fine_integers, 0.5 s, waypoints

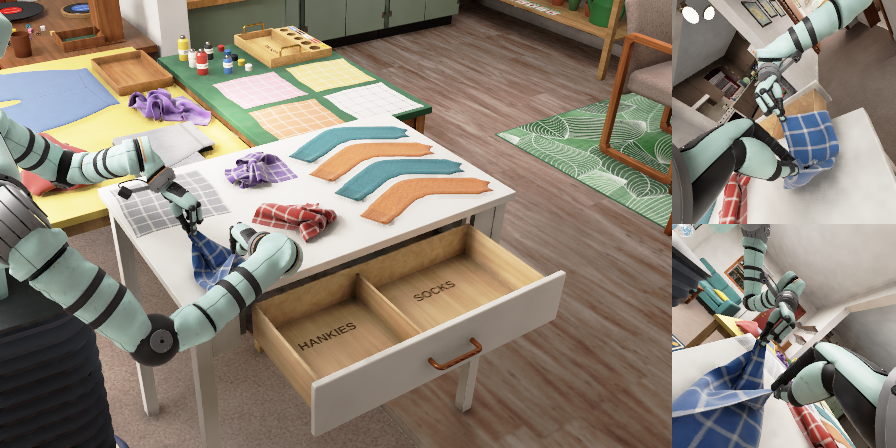R 491 -128 941, -2 56 -83, -2 83 56, 0, tips 8 36 104, 15 38 104, 5 38 53. L 436 -23 946, 10 -15 -98, -58 79 -18, 0, tips 12 -32 106, 14 -44 106, 6 -38 53. Base. Camera -6 -1325 1853, 45 71 -55, 85 -52 2
49087,-12778,94062,367,-29940,-9169,0,775,3617,10359,1534,3827,10399,543,3799,5293,43623,-2329,94648,-9589,29275,-2683,0,1217,-3247,10555,1386,-4357,10563,563,-3814,5256,0,0,0

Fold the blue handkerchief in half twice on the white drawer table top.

51288,-14059,91990,344,-30006,-9046,0,1479,5183,9743,1736,2491,9718,543,3801,5284,43591,-2329,94620,-9615,29197,-2605,0,1420,-5294,9752,1730,-2499,9751,565,-3815,5247,1,14,-1
